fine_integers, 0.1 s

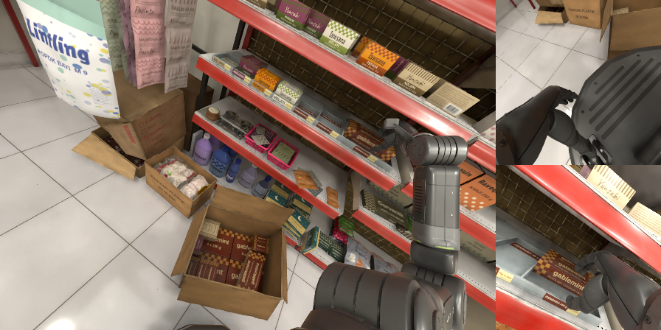R 230 -795 828, 22 -49 -84, 21 -82 53, 52, tips 15 13 124, 23 81 126, 6 80 126, -10 40 66, -22 39 59. L 170 131 305, -35 -13 -93, -91 28 31, 96, tips 15 12 123, 21 -106 124, 4 -106 125, -13 -107 122, -28 -104 102. Base. Head -48 29. Camera 285 -70 1050, 30 -65 -70, -66 -67 34
23043,-79458,82768,25650,3648,2129,5230,1526,1318,12443,2349,8056,12554,613,8040,12560,-963,4008,6562,-2163,3948,5880,17000,13081,30471,16799,-22022,-1595,9600,1507,1204,12307,2109,-10570,12422,399,-10624,12529,-1253,-10688,12155,-2814,-10440,10220,0,0,0,-8394,4982

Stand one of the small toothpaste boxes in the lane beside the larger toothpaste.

22553,-77404,82752,25695,3672,2122,5241,1520,1343,12443,2352,8036,12553,613,8021,12557,-962,4006,6620,-2152,3950,5917,17004,13079,30450,16789,-22015,-1589,9600,1505,1202,12308,2110,-10567,12423,399,-10620,12530,-1254,-10690,12154,-2814,-10437,10222,9,9,1,-8391,4984
